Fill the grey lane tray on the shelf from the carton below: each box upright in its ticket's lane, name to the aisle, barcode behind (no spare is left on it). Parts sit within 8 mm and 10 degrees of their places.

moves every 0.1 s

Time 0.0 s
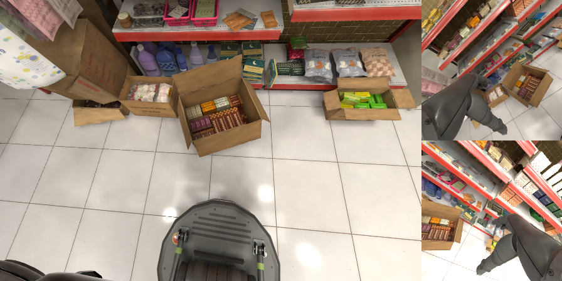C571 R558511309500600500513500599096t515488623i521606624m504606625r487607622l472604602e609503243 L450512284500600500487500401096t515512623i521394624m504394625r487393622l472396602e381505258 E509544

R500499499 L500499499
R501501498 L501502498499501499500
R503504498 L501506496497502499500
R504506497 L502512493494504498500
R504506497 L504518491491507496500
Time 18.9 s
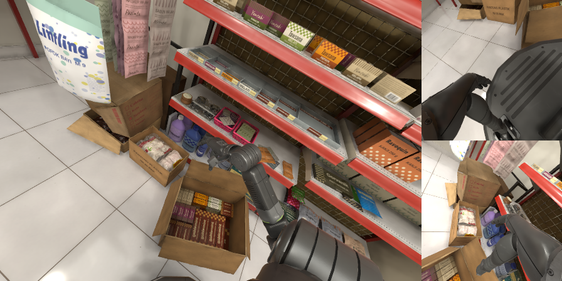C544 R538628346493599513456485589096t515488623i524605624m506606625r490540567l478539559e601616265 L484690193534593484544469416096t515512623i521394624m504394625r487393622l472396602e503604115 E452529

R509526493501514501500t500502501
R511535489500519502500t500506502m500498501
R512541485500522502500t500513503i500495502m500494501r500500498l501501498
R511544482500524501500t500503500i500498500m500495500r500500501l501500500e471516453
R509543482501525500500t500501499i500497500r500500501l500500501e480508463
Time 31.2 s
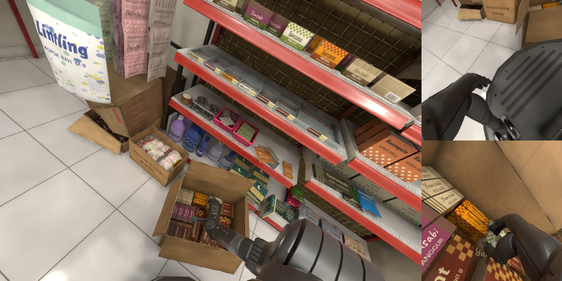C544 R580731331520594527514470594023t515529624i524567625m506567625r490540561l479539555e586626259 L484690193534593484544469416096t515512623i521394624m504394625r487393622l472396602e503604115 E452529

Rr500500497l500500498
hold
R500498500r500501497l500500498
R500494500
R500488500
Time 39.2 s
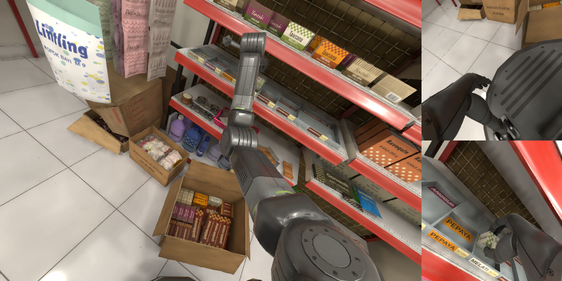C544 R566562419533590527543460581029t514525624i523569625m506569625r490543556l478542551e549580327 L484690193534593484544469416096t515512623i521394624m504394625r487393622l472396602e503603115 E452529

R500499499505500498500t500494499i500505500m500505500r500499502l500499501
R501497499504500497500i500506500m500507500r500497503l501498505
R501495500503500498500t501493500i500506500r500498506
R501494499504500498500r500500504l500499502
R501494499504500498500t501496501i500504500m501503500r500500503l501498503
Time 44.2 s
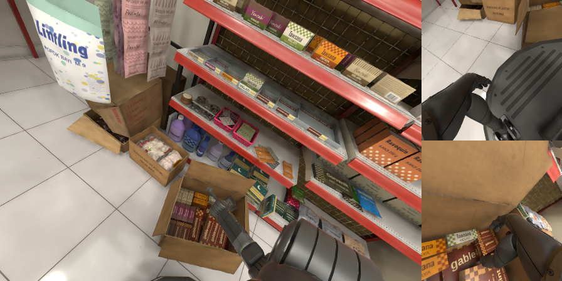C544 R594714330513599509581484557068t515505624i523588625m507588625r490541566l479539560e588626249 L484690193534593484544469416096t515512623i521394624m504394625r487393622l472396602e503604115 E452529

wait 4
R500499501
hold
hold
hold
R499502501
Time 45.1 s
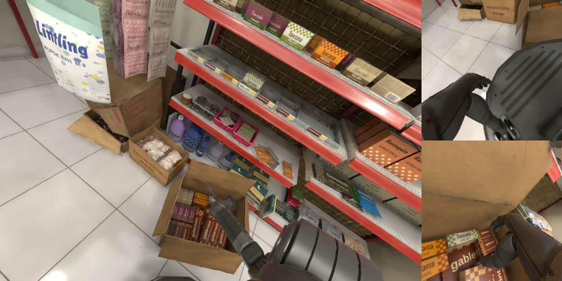C544 R594714331513599509581484557068t515505624i523588625m507588625r490541566l479539560e588626249 L484690193534593484544469416096t515512623i521394624m504394625r487393622l472396602e503604115 E452529

R499507501
R499514501
R499520500500501500500
R499522500
R500520500500501500500
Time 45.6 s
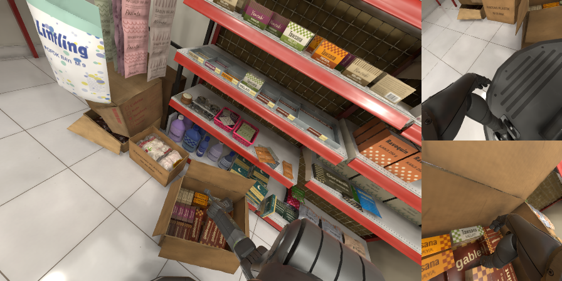C544 R594723331513599509581484556068t515505624i523588625m507588625r490541566l479539560e583628254 L484690193534593484544469416096t515512623i521394624m504394625r487393622l472396602e503604115 E452529

R500516500
R500514500
R500511500
R499509500
R494504501
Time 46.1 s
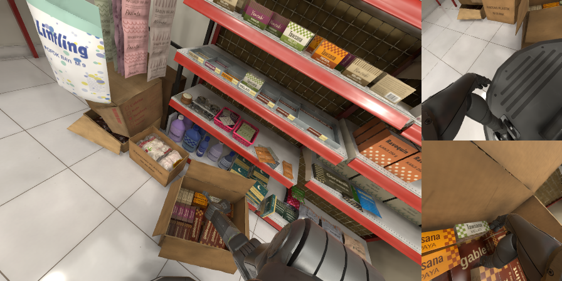C544 R593730331513599509581484556068t515505624i523588625m507588625r490541566l479539560e578629259 L484690193534593484544469416096t515512623i521394624m504394625r487393622l472396602e503604115 E452529

R489501502
R486499502
R485499502
R485499502t500499500
R486498501i501499500
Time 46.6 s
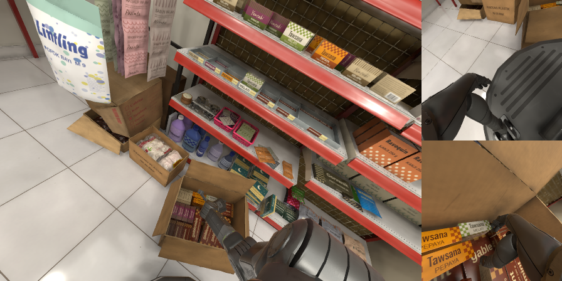C544 R587730332513599509582484556068t515505624i523589625m507588625r490541566l479539560e574630260 L484690193534593484544469416096t515512623i521394624m504394625r487393622l472396602e503604115 E452529

R490499496
R494499490
R495499487i501495501
R495499486i501494501
R494499487i501493501
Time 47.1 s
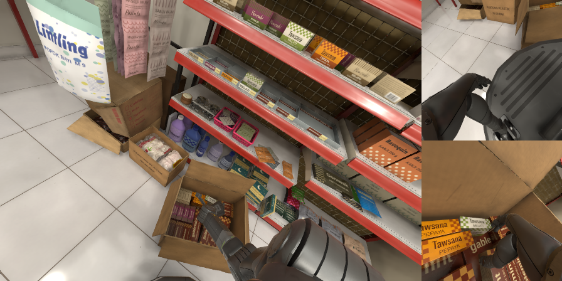C544 R585730327514599509582484555070t515505624i523591625m507588625r490541566l479539560e574631256 L484690193534593484544469416096t515512623i521394624m504394625r487393622l472396602e503604115 E452529

R493499487i502493500
R492499487i502493500e505499491
R491499488i502493500e506498493
R490499490e505498495
R491499490e504499494
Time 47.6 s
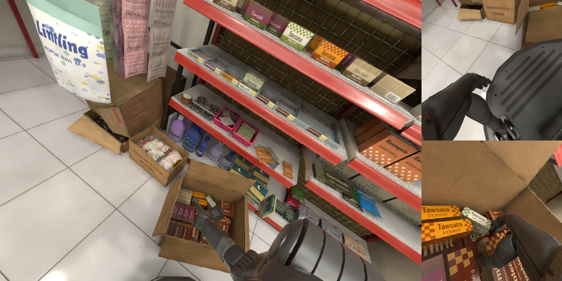C544 R581730321514599509582484555067t515505624i523586625m507588625r490541566l479539560e576630251 L484690193534593484544469416096t515512623i521394624m504394625r487393622l472396602e503604115 E452529

R498499490e507498494
R505498490e511496495
R506494493i501501500e512495495
R503490497i499503500
R500488499i499504500
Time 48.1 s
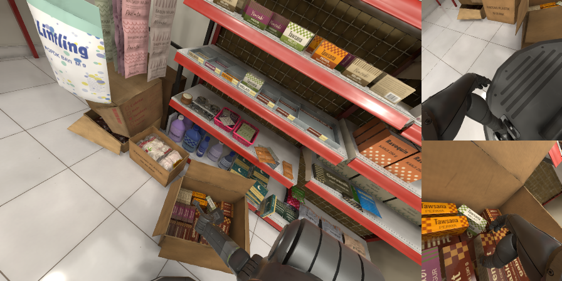C544 R582727317513599509581484556067t515505624i524586625m507588625r490541566l479539560e580629248 L484690193534593484544469416096t515512623i521394624m504394625r487393622l472396602e503604115 E452529

R500487500t500503500i499500500m500497500
R500486505501499501500t500504500i499497500m500498500l500500499
R501485511t501513500i499492500m500494500r500500498l500500498
R501486516502498501500t500504500i500497500m500496500r500500501l500499500
R501488518502497501500t500508500i500496500m500495500r499500500l501500500
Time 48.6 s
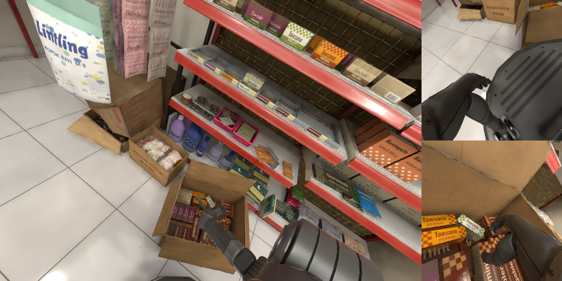C544 R582720322512599511580484557054t515513624i523581625m507583625r490540565l479539559e584627247 L484690193534593484544469416096t515512623i521394624m504394625r487393622l472396602e503604115 E452529

R500489518503497501500t501520497i500489499m500488498r500500498l500500498
R499489517502497500500t500503500i500496500m500496500r500500501l500500501
R499489516501497500500t500503500i500497500m500497500r500500501l500500501
R500489516501497500500t499492501i500503500m500502501
R500492514
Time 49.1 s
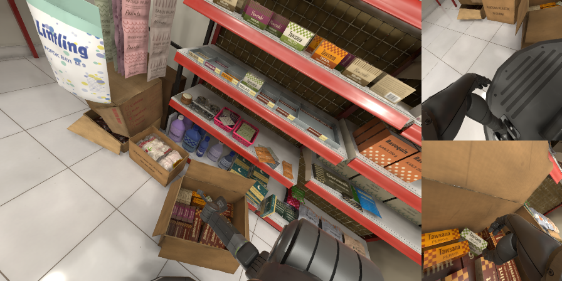C544 R582715330511598514577483561042t515519624i523576625m507577625r490540566l479539560e586626250 L484690193534593484544469416096t515512623i521394624m504394625r487393622l472396602e503604115 E452529

R500495512500498500500
R500497508
Rt500499500
hold
hold
R500504500500501500500
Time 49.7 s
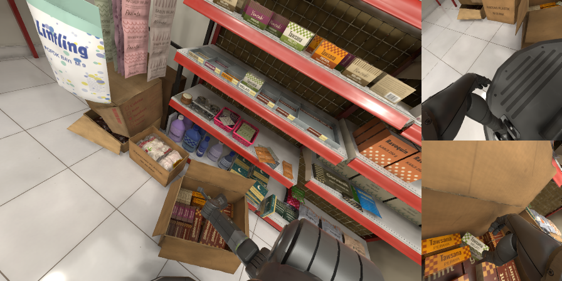C544 R582715333510598514577483562045t515517624i523577625m507577625r490541566l479539560e587626252 L484690193534593484544469416096t515512623i521394624m504394625r487393622l472396602e503604115 E452529

R501510499500503500500
R501518499500506500500
R502522499499507500500
R501523501500505501500
R501522500
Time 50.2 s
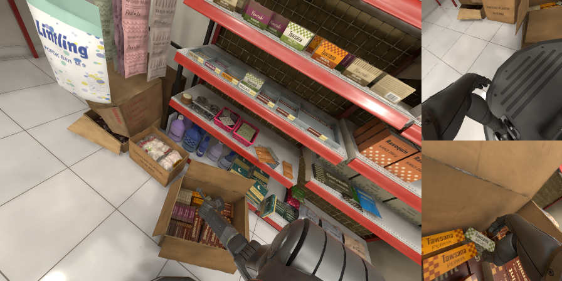C544 R583725333510599513582484555045t515517624i523577625m507577625r490541566l479539560e579629257 L484690193534593484544469416096t515512623i521394624m504394625r487393622l472396602e503604115 E452529

R500519499500500500500
R499514500
R499508500
R500504499
hold
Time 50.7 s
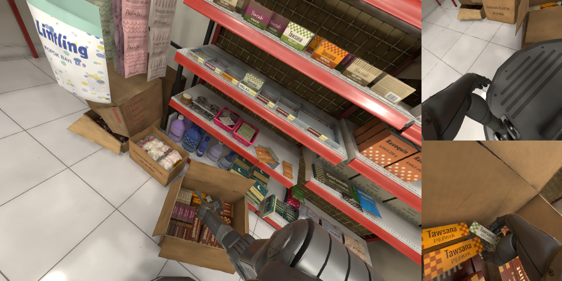C544 R583731333511599513582484555045t515517624i523577625m507577625r490541566l479539560e574630262 L484690193534593484544469416096t515512623i521394624m504394625r487393622l472396602e503604115 E452529

hold
hold
R500499500t500504500i500496500m500496500
hold
Rt500501500i500499500m500499500
Rt501509499i500497500m500497499r500500499l500500499
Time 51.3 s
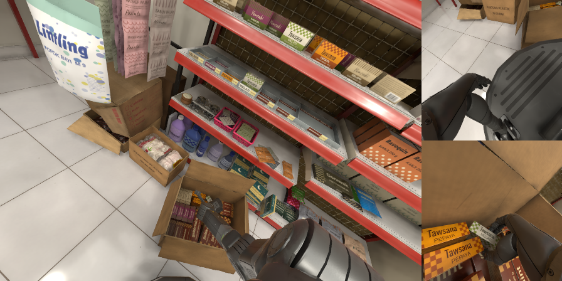C544 R582731333511599513582484556039t515520624i523574625m507574625r490541566l479539560e574630262 L484690193534593484544469416096t515512623i521394624m504394625r487393622l472396602e503604115 E452529

Rt500501500i500499500m500499500r500499500l501500500
Rt500507499i500497500m500496499r500500499l500500499
Rt499500500i500499500m500499500r500500501l500500501
Rt500504499i500498500m500498500r500501500l500500499
Rt501515497i500493499m499493499r500500498l500500498
Rt500500501i500501500m500500501r500499500l501500500
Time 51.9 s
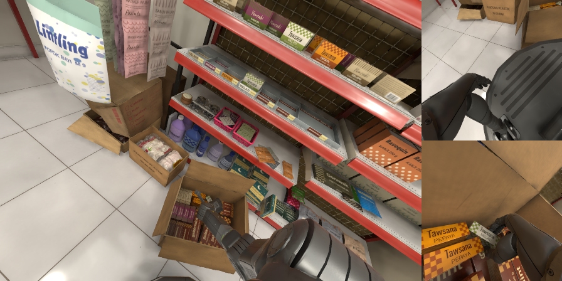C544 R582731333511599513582484556026t515528623i524570625m506570625r490540565l478539558e574630262 L484690193534593484544469416096t515512623i521394624m504394625r487393622l472396602e503604115 E452529

Rt501507499i500497500m500497499r500500499l500500499
Rt501510497i499495499m500495498r500500497l501500497
R500499500t501512497r500500497l501500497
Rt502520493i499490497m499490496r500500497
Rt503528489i499485496m499486495r500500497l500501498
R500498500t504535484i498482494m499483493l500500498
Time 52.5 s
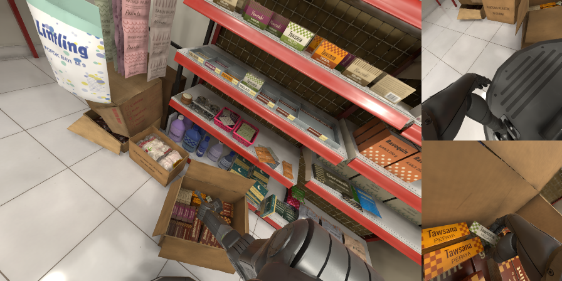C544 R582731333511599513582484556025t515529623i523569625m506569624r490540562l479539556e574630262 L484690193534593484544469416096t515512623i521394624m504394625r487393622l472396602e503604115 E452529

Rt504535483i498482494m500483493r500500497l500500498
Rt505537482i498479493m500480492r500501497l500501498
R501498500
R503496498l500501498
R504493496r500501498l500501499
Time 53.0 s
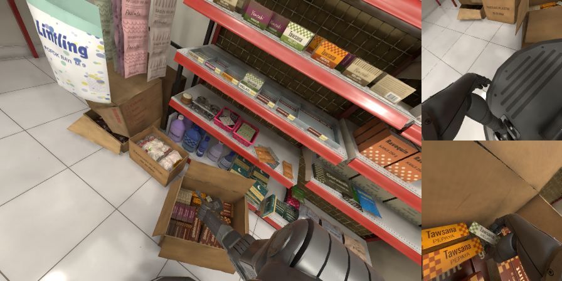C544 R583731333511599513582484556023t515530623i524568625m507569624r490541558l479541552e575630261 L484690193534593484544469416096t515512623i521394624m504394625r487393622l472396602e503604115 E452529

R504484496e517496489
R502474498
R501466499t505538482i497480494r499502499l500501499
R500465500
R500471500
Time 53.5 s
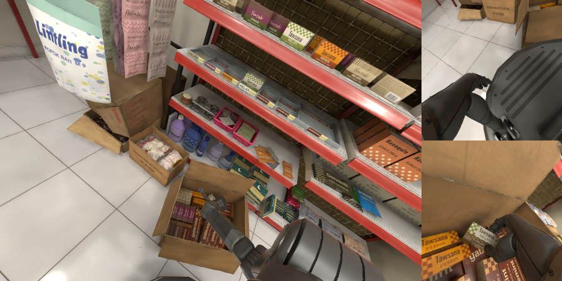C544 R584718332511599513582484556023t515530624i524568625m507568624r490543556l478542551e584627253 L484690193534593484544469416096t515512623i521394624m504394625r487393622l472396602e503604115 E452529

R500481500
R500491500
hold
hold
R500498500
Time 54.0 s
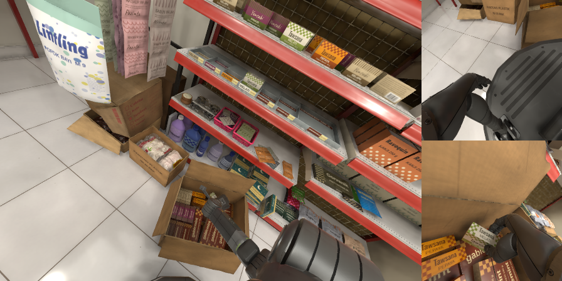C544 R584713332511599513582484556023t515530624i524568625m507568624r490543556l478542551e587626252 L484690193534593484544469416096t515512623i521394624m504394625r487393622l472396602e503604115 E452529

hold
R500495499
R498490498501499500500
R494481495501496500500
R489470490502492500500e520489483
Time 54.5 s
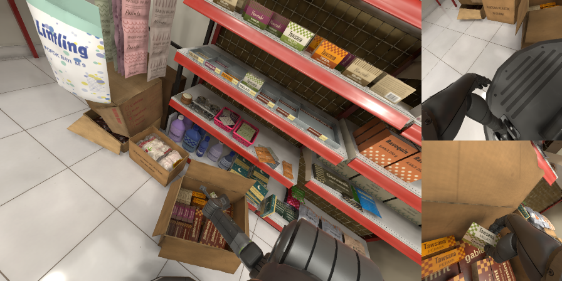C544 R582708330510598514580483558023t515530624i524568625m507568624r490543556l478542551e589625249 L484690193534593484544469416096t515512623i521394624m504394625r487393622l472396602e503604115 E452529

R484458488504489501500e527484478
R480448487505486502500e530479476
R477441491506484503500e530476479
R477437497506484504500e530475487
R480436506507486504500e528476496
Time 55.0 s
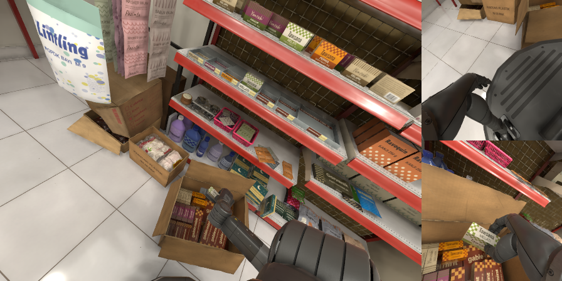C544 R571680327501597525563480575023t515530624i524568625m507568624r490543556l478542551e603615239 L484690193534593484544469416096t515512623i521394624m504394625r487393622l472396602e503604115 E452529

R484437514507488504500e525479505
R487437522506490505500e521481514
R490440527506493505500t506538481m498481493e518484520
R492439532506495504500e513488527
R494441534505497503500e510490532
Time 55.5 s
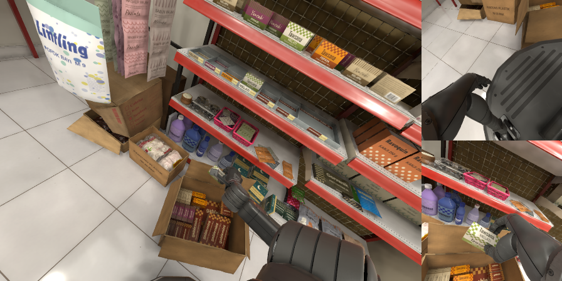C544 R566648340490593534554476581023t516530624i524568625m506568625r490543556l478542551e614605247 L484690193534593484544469415096t515512623i521394624m504394625r487393622l472396602e503603115 E452529

R495442536505499502500e506493536
R495442537505500501500e503493540
R496442536505501500500e500493543
R496440535505502500500e497491546
R496441533504502498500e495488548
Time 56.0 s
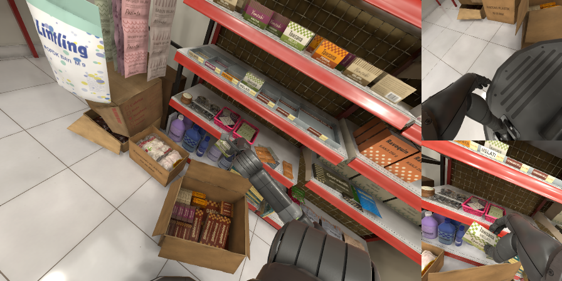C544 R564618359489590542556471578023t516530624i524568625m506568625r490543556l478542551e615601267 L484690193534593484544469416096t515512623i521394624m504394625r487393622l472396602e503603115 E452529

R495439532504502497500e494482552
R494438530504503496500e493476553
R493438527504503495500e492470552
R492436525504502494500e492462549
R492436522504501493500e492454545
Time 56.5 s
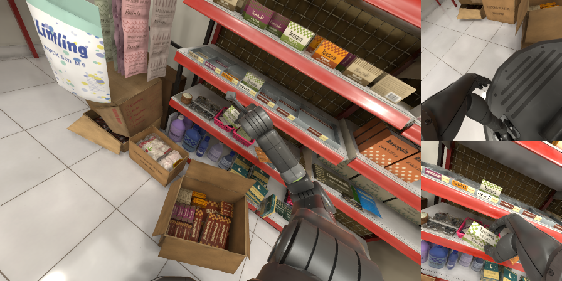C544 R560587374498588548556461573023t516530624i524568625m506568625r490543556l478542551e611588294 L484690193534593484544469416096t515512623i521394624m504394625r487393622l472396602e503604115 E452529

R492434521503501492500e494447540
R494436520503501492500e493442533
R497441520503500493500
R502451521502500494500
R505465519501500496500
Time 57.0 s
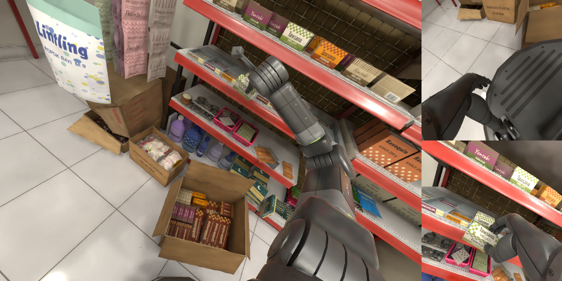C544 R559558385510585551551452571023t516530624i524568625m506568625r490543556l478542551e608561309 L484691193534593484544469416096t515512623i521394624m504394625r487393622l472396602e503604115 E452529

R506480515
R505490509
R502495504
hold
hold
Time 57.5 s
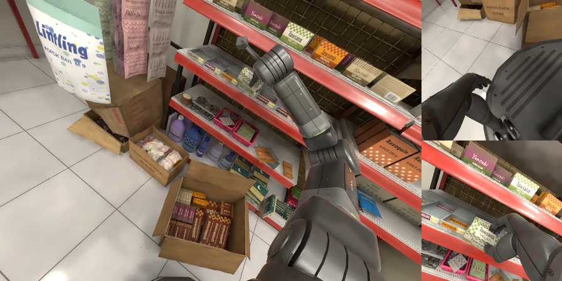C544 R561555389510585551550451571023t516530624i524568625m506568625r490543556l478542551e607556310 L484690193534593484544469416096t515512623i521394624m504394625r487393622l472396602e503604115 E452529

R500498498500500499500
hold
Rt504538482
R503500504500499499500
R509502513499498497500
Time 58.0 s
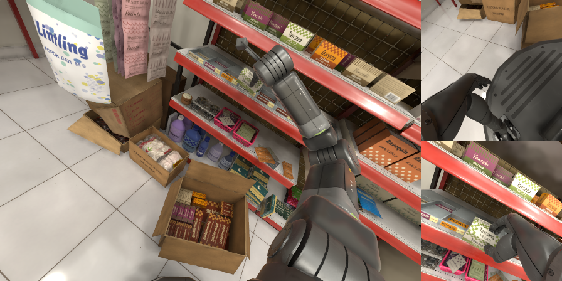C544 R562555390512585551549450572023t516530624i524568625m506568625r490543556l478542551e607556310 L484690193534593484544469416096t515512623i521394624m504394625r487393622l472396602e503604115 E452529

R513502520499498497500
R514501522
R513500521
R513499521
R511499519
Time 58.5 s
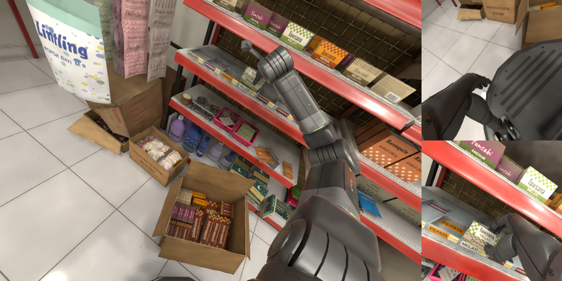C544 R568557401513586550547450573023t516530624i524568625m506568625r490543556l478542551e607556310 L484690193534593484544469416096t515512623i521394624m504394625r487393622l472396602e503604115 E452529

R510499516
R508501511498499501500
R505504507494499503500
R504504503494499504500
R506502499496500503500
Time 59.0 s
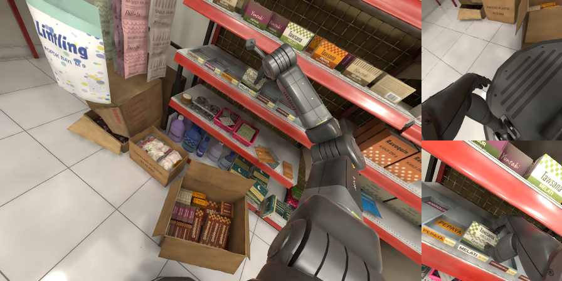C544 R572559407509589544547457577023t515530624i524568625m506568625r490543556l478542551e607553311 L484690193534593484544469416096t515512623i521394624m504394625r487393622l472396602e503604115 E452529

R506502499495500501500
R503503503493500499500
R499504504493500497500
R497505502495500497500
R497504500497500497500
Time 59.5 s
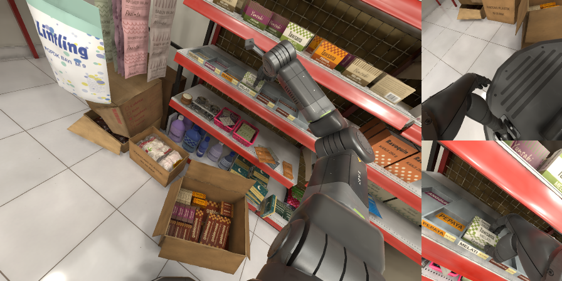C544 R572562408511593535546464581023t516530624i524568625m506568625r490543556l478542551e606547312 L484691193534593484544469416096t515512623i521394624m504394625r487393622l472396602e503604115 E452529

R496503499499500497500
R497503500499500498500t501521493i499489497m500491497
Rt500499500i500499500m500499500
R500500499i500501500m500501500
R499499498501500500500t500499500i500502500m500502500
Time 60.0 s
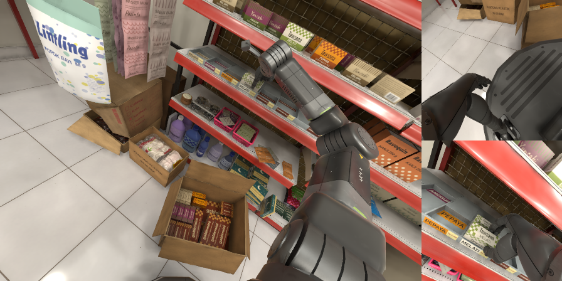C544 R572563408514593534545463581027t516526624i524568625m506568625r490543556l478542551e605544313 L484691193534593484544469416096t515512623i521394624m504394625r487393622l472396602e503604115 E452529

R499498498502500499500t500502499i500501500m500501500
R500496499503499499500t500501499i500501500m500502500
R500494499504499498500t500492500i500507500m500508500r500499502l500499501
R501493500505500498500t500490500i500508500m500510500r501496504l501497503
R501493500504500497500m500510500r500498506l500499504
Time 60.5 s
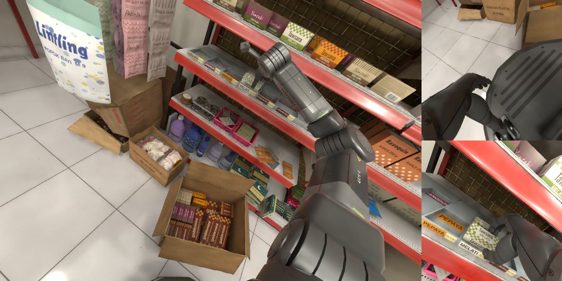C544 R572561408516590539544458579039t515521624i524575625m506575625r490542557l478541552e605547312 L484690193534593484544469416096t515512623i521394624m504394625r487393622l472396602e503604115 E452529

R501494500504500497500i500504500m500509500r500499503l501498504
R499494497503500498500m500504500r500501505l501499505
R496495492t500500501i500499500m500499501l501499504
R492495486501500500500m500495501l500500504
R489496480r500500502l500500502
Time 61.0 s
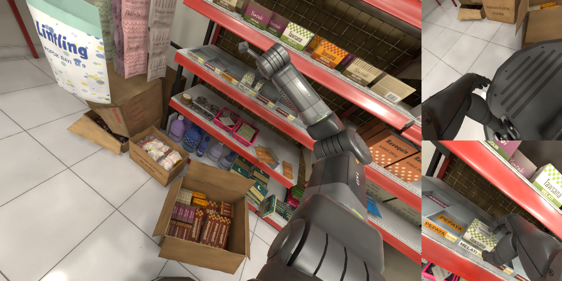C544 R570559405519588543543453577047t515517624i524578625m506580625r490541564l479539558e606549312 L484690193534593484544469416096t515512623i521394624m504394625r487393622l472396602e503604115 E452529

R489496481m500497500
R492495486
R495497491r500499501
hold
hold
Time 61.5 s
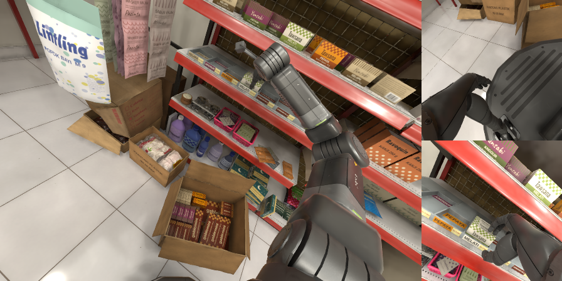C544 R567558399519588543543453577045t515517625i524577625m506577625r490540566l479539559e606551311 L484690193534593484544469416096t515512623i521394624m504394625r487393622l472396602e503604115 E452529

hold
R500498499
hold
R500497498
hold
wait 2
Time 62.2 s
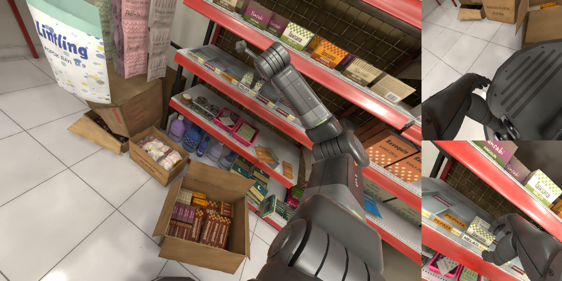C544 R567558399519588543543453577045t515517625i524577625m506577625r490540566l479539559e606551311 L484690193534593484544469416096t515512623i521394624m504394625r487393622l472396602e503604115 E452529

R497500493
R494502486499500501500
R492511475497499502500
R493523466495497503500
R497539461493496505500e505558486
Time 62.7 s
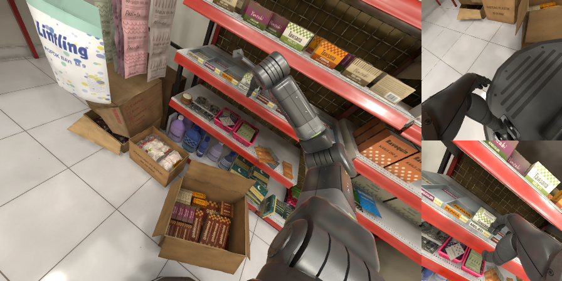C544 R564563390516590540542457580045t515517625i524577625m506577625r490540566l479539559e607560310 L484691193534593484544469416096t515512623i521394624m504394625r487393622l472396602e503604115 E452529

R502550460492495507500e506567476
R507557462492494506500e506568466
R510561463491494506500e505564457
R512561464491494506500e504555451
R512561465492495505500e504546447
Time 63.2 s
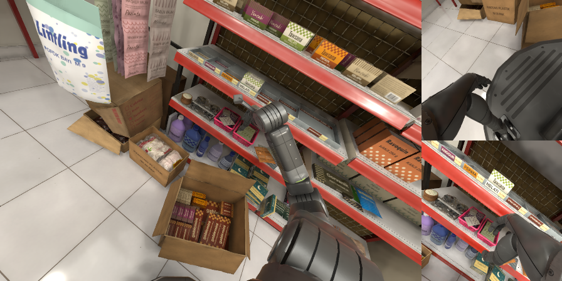C544 R567593370501596528538474589045t515517625i524577625m506577625r490540566l479539559e610592292 L484690193534593484544469416096t515512623i521394624m504394625r487393622l472396602e503604115 E452529

R511561466492496504500e504538445
R510561466493497504500e502530444
R509560466493498503500e501523444
R507562466494499502500e499518445
R506562467494501501500
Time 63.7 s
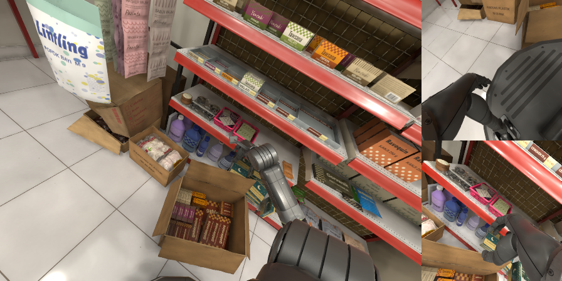C544 R572628351494599514534488593045t515517625i524577625m506577625r490540566l479539559e611607263 L484690193534593484544469416096t515512623i521394624m504394625r487393622l472396602e503604115 E452529

R505563467495503501500
R503563469495505500500
R502565470495506500500e485512462
R501564473496506499500e483512469
R501566474496507499500e479514472
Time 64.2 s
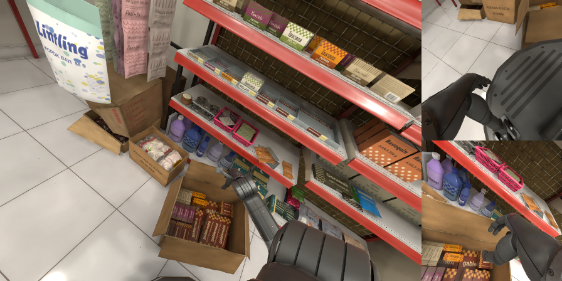C544 R574662336495600506543496590045t515517625i524577625m506577625r490540566l479539559e605614242 L484690193534593484544469416096t515512623i521394624m504394625r487393622l472396602e503604115 E452529

R500567478496508499500e475516479
R500567481496508500500
R500569483496507500500e481512497
R500567486496506500500e485511505
R501560491497505499500e484512509
